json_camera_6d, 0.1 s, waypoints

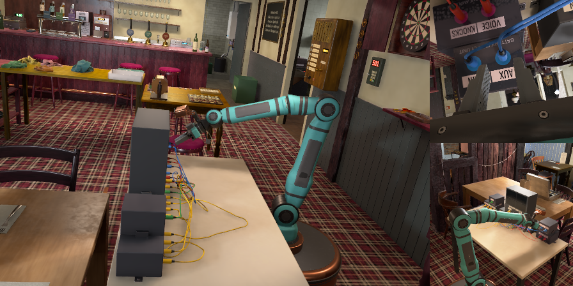R -191 -9 1872, -85 52 7, 13 33 -93, 31. Camera 767, 12 -94 -32
{"arm": {"position": [-0.191, -0.009, 1.872], "rotation": [0.506, 0.787, 0.352, 0.128, 0.335, -0.934], "gripper": 0.031}}

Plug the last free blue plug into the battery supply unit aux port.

{"arm": {"position": [-0.103, -0.035, 1.875], "rotation": [0.660, 0.677, 0.326, 0.121, 0.333, -0.935], "gripper": 0.031}}
